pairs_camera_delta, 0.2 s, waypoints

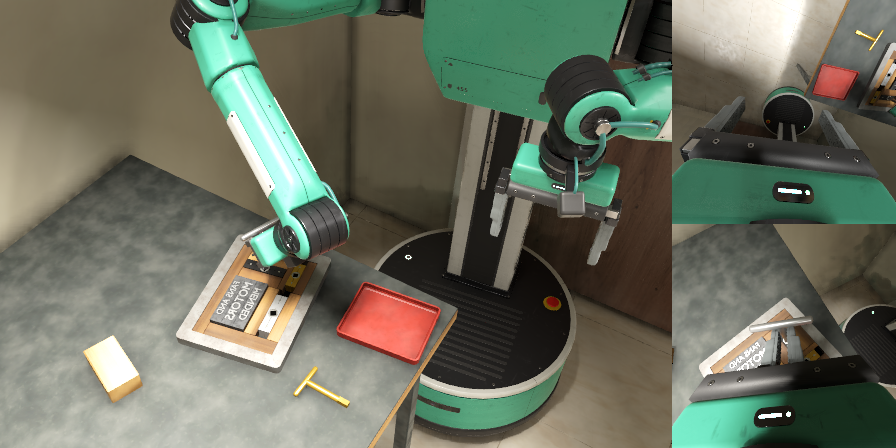R -116 31 1151, -43 12 90, 78 -46 43, 10. L 259 18 866, 1 70 71, -91 -29 29, 110. Camera 929, -1 -70 -71

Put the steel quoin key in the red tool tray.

R: position x=+3 y=-18 z=-21 rotation rx=-5.0 ry=+1.9 rz=-4.3 grip=-10 | L: position x=+0 y=+0 z=+0 rotation rx=-0.1 ry=+0.0 rz=+0.0
